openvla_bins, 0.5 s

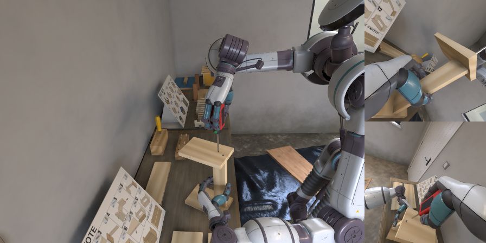R 127 4 816, 6 86 51, -63 43 -65, 36, tips 15 27 152, 29 81 154, 6 86 154. L 155 258 977, 55 -44 71, 83 21 -52, 48, tips 21 -24 153, 31 -93 155, 4 -93 155. Base. Camera 1704, -9 -87 -49

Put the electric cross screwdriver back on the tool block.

128 128 128 128 128 128 45 125 128 128 128 128 128 128 128 128 128 128 128 128 128 128 73 128 128 128 128 128 128 128 128 128 128 128 128
